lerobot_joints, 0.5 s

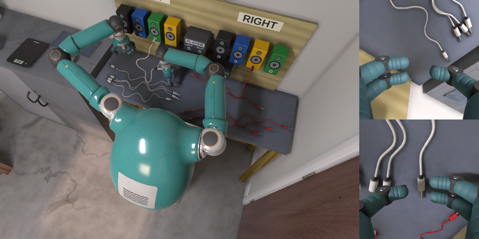R joints 126 16 -87 75 100 -91 68, 458 103 899, 5 -19 -98, 96 27 0, 27, tips 0 -23 130, 12 21 131, -12 21 131. L joints 125 102 -82 114 101 -96 -12, 448 387 1038, 14 12 -98, -63 77 0, 26, tips 0 22 130, 12 -21 131, -12 -21 131. Torso joints 408. Base. Camera -293 -224 1978, 43 16 -89, 36 -93 1
{"right_j1.pos": 125.7, "right_j2.pos": 16.0, "right_j3.pos": -86.6, "right_j4.pos": 74.7, "right_j5.pos": 99.6, "right_j6.pos": -90.9, "right_j7.pos": 68.2, "right_grip.pos": 21, "right_thumb_x.pos": 0.0, "right_thumb_y.pos": -22.5, "right_thumb_z.pos": 129.9, "right_index_x.pos": 11.5, "right_index_y.pos": 21.2, "right_index_z.pos": 130.8, "right_middle_x.pos": -11.5, "right_middle_y.pos": 21.4, "right_middle_z.pos": 130.9, "left_j1.pos": 124.8, "left_j2.pos": 101.8, "left_j3.pos": -82.5, "left_j4.pos": 113.5, "left_j5.pos": 101.4, "left_j6.pos": -95.7, "left_j7.pos": -11.9, "left_grip.pos": 21, "left_thumb_x.pos": 0.0, "left_thumb_y.pos": 22.3, "left_thumb_z.pos": 129.6, "left_index_x.pos": 11.5, "left_index_y.pos": -20.8, "left_index_z.pos": 130.9, "left_middle_x.pos": -11.5, "left_middle_y.pos": -21.0, "left_middle_z.pos": 130.7, "t1.pos": 407.9, "forward.pos": 0.0, "left.pos": 0.0, "turn_left.pos": 0.0}

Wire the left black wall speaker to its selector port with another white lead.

{"right_j1.pos": 125.3, "right_j2.pos": 16.0, "right_j3.pos": -86.9, "right_j4.pos": 74.6, "right_j5.pos": 99.1, "right_j6.pos": -90.6, "right_j7.pos": 68.3, "right_grip.pos": 21, "right_thumb_x.pos": 0.0, "right_thumb_y.pos": -22.4, "right_thumb_z.pos": 130.4, "right_index_x.pos": 11.5, "right_index_y.pos": 21.9, "right_index_z.pos": 130.0, "right_middle_x.pos": -11.5, "right_middle_y.pos": 21.9, "right_middle_z.pos": 130.8, "left_j1.pos": 111.0, "left_j2.pos": 106.9, "left_j3.pos": -89.2, "left_j4.pos": 111.3, "left_j5.pos": 92.6, "left_j6.pos": -82.1, "left_j7.pos": 2.0, "left_grip.pos": 21, "left_thumb_x.pos": 0.0, "left_thumb_y.pos": 23.0, "left_thumb_z.pos": 129.8, "left_index_x.pos": 11.5, "left_index_y.pos": -20.6, "left_index_z.pos": 130.9, "left_middle_x.pos": -11.5, "left_middle_y.pos": -20.7, "left_middle_z.pos": 130.3, "t1.pos": 407.9, "forward.pos": 0.0, "left.pos": 0.1, "turn_left.pos": 0.0}
